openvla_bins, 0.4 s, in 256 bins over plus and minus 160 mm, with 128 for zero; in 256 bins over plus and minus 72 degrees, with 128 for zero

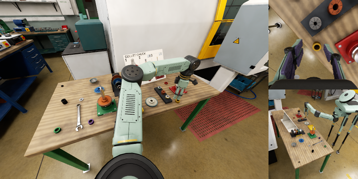R 318 36 667, -1 76 65, 32 -61 72, 54. Base. Head -7 41. Camera 555, 0 -75 -66

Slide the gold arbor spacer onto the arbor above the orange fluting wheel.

149 145 146 128 126 127 116 128 128 128 128 128
